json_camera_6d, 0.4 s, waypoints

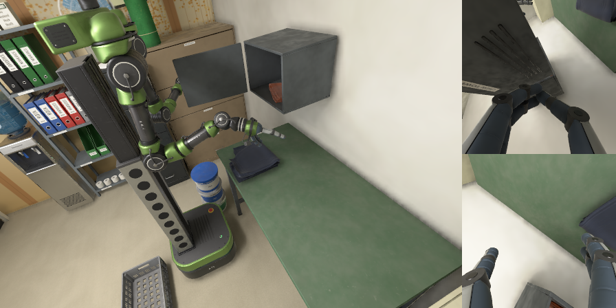R 181 -66 970, 78 40 48, -57 15 81, 126, tips 0 -75 145, 12 74 147, -12 74 147. L -141 -447 1444, 84 14 -53, 47 31 83, 0, tips 0 4 144, 12 -4 146, -12 -5 146. Base. Camera 935, -18 -76 -63
{"right": {"position": [0.181, -0.066, 0.970], "rotation": [-0.254, 0.905, -0.341, -0.568, 0.146, 0.810], "gripper": 0.126, "thumb": [0.000, -0.075, 0.145], "index": [0.012, 0.074, 0.147], "middle": [-0.012, 0.074, 0.147]}, "left": {"position": [-0.141, -0.447, 1.444], "rotation": [-0.276, 0.941, -0.195, 0.470, 0.309, 0.827], "gripper": 0.000, "thumb": [0.000, 0.004, 0.144], "index": [0.012, -0.004, 0.146], "middle": [-0.012, -0.005, 0.146]}, "base": [0.000, 0.000, 0.000]}

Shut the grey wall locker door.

{"right": {"position": [0.183, -0.061, 0.968], "rotation": [-0.267, 0.905, -0.333, -0.562, 0.134, 0.816], "gripper": 0.126, "thumb": [0.000, -0.075, 0.145], "index": [0.012, 0.074, 0.147], "middle": [-0.012, 0.074, 0.147]}, "left": {"position": [-0.146, -0.454, 1.436], "rotation": [-0.266, 0.950, -0.164, 0.492, 0.280, 0.825], "gripper": 0.000, "thumb": [0.000, 0.002, 0.144], "index": [0.012, -0.002, 0.146], "middle": [-0.012, -0.005, 0.146]}, "base": [0.000, 0.000, 0.000]}
